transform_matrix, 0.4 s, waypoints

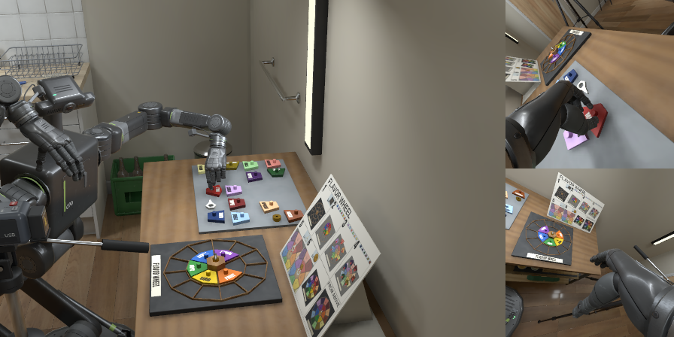R 265 -273 394, -1 1 -100, 100 0 -1, 96, tips 15 -12 123, 21 106 124, 4 106 125, -13 107 122, -28 104 102. L 408 395 43, 0 0 -100, -15 99 0, 8, tips 15 -30 124, 15 -63 125, 6 -44 74, -10 -40 66, -22 -39 60. Base. Camera 1082 -1360 997, -26 87 -43, 96 28 -1
right matrix: -0.001 1.000 -0.007 0.265 1.000 0.001 0.005 -0.273 0.005 -0.007 -1.000 0.394; gripper: 0.096; thumb: 0.015 -0.012 0.123; index: 0.021 0.106 0.124; middle: 0.004 0.106 0.125; ring: -0.013 0.107 0.122; little: -0.028 0.104 0.102
left matrix: -0.988 -0.153 -0.003 0.408 -0.153 0.988 -0.002 0.395 0.003 -0.002 -1.000 0.043; gripper: 0.008; thumb: 0.015 -0.030 0.124; index: 0.015 -0.063 0.125; middle: 0.006 -0.044 0.074; ring: -0.010 -0.040 0.066; little: -0.022 -0.039 0.060
base: 0.000 0.000 0.000

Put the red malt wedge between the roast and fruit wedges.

left matrix: -0.988 -0.153 -0.002 0.408 -0.153 0.988 -0.002 0.396 0.002 -0.002 -1.000 0.037; gripper: 0.000; thumb: 0.015 -0.035 0.124; index: 0.016 -0.055 0.125; ring: -0.010 -0.040 0.065; little: -0.021 -0.039 0.060
